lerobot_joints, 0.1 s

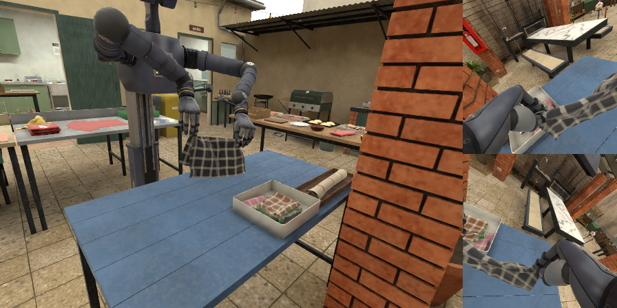R joints 100 27 -122 123 51 -91 133, 471 -144 315, 6 -7 -100, 85 -51 9, 0, tips 15 47 123, 22 52 126, 5 46 124, -13 47 121, -28 49 109. L joints 81 33 -109 97 42 -31 74, 562 24 253, -3 -27 -96, -91 40 -8, 0, tips 16 -42 125, 23 -54 127, 5 -49 124, -13 -47 122, -28 -49 109. Torso joints 906. Base. Camera 1106 -750 529, -56 76 -32, 79 61 4
{"right_j1.pos": 100.1, "right_j2.pos": 27.5, "right_j3.pos": -122.2, "right_j4.pos": 123.4, "right_j5.pos": 50.5, "right_j6.pos": -91.2, "right_j7.pos": 133.5, "right_grip.pos": 0, "right_thumb_x.pos": 14.6, "right_thumb_y.pos": 46.8, "right_thumb_z.pos": 122.7, "right_index_x.pos": 21.7, "right_index_y.pos": 52.3, "right_index_z.pos": 126.2, "right_middle_x.pos": 5.5, "right_middle_y.pos": 45.5, "right_middle_z.pos": 124.3, "right_ring_x.pos": -12.8, "right_ring_y.pos": 46.9, "right_ring_z.pos": 121.2, "right_little_x.pos": -28.0, "right_little_y.pos": 48.9, "right_little_z.pos": 108.7, "left_j1.pos": 80.5, "left_j2.pos": 32.8, "left_j3.pos": -109.2, "left_j4.pos": 96.7, "left_j5.pos": 41.8, "left_j6.pos": -31.3, "left_j7.pos": 74.1, "left_grip.pos": 0, "left_thumb_x.pos": 16.2, "left_thumb_y.pos": -42.1, "left_thumb_z.pos": 124.8, "left_index_x.pos": 22.8, "left_index_y.pos": -54.0, "left_index_z.pos": 126.8, "left_middle_x.pos": 5.1, "left_middle_y.pos": -49.3, "left_middle_z.pos": 124.4, "left_ring_x.pos": -12.8, "left_ring_y.pos": -46.8, "left_ring_z.pos": 121.8, "left_little_x.pos": -27.6, "left_little_y.pos": -49.4, "left_little_z.pos": 109.4, "t1.pos": 905.8, "forward.pos": 0.0, "left.pos": 0.0, "turn_left.pos": 0.0}

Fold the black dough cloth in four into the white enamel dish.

{"right_j1.pos": 98.4, "right_j2.pos": 28.3, "right_j3.pos": -123.5, "right_j4.pos": 124.5, "right_j5.pos": 47.3, "right_j6.pos": -90.1, "right_j7.pos": 134.1, "right_grip.pos": 0, "right_thumb_x.pos": 20.9, "right_thumb_y.pos": 80.8, "right_thumb_z.pos": 101.4, "right_index_x.pos": 18.7, "right_index_y.pos": 27.3, "right_index_z.pos": 113.6, "right_middle_x.pos": 4.8, "right_middle_y.pos": 36.2, "right_middle_z.pos": 118.6, "right_ring_x.pos": -12.8, "right_ring_y.pos": 46.8, "right_ring_z.pos": 121.2, "right_little_x.pos": -27.9, "right_little_y.pos": 48.8, "right_little_z.pos": 108.7, "left_j1.pos": 82.8, "left_j2.pos": 31.6, "left_j3.pos": -111.2, "left_j4.pos": 97.4, "left_j5.pos": 42.7, "left_j6.pos": -32.9, "left_j7.pos": 70.5, "left_grip.pos": 0, "left_thumb_x.pos": 20.6, "left_thumb_y.pos": -83.1, "left_thumb_z.pos": 99.9, "left_index_x.pos": 17.8, "left_index_y.pos": -26.7, "left_index_z.pos": 113.1, "left_middle_x.pos": 5.2, "left_middle_y.pos": -40.0, "left_middle_z.pos": 119.8, "left_ring_x.pos": -12.8, "left_ring_y.pos": -46.7, "left_ring_z.pos": 121.7, "left_little_x.pos": -27.6, "left_little_y.pos": -49.9, "left_little_z.pos": 109.4, "t1.pos": 905.7, "forward.pos": -0.1, "left.pos": 0.0, "turn_left.pos": 0.0}
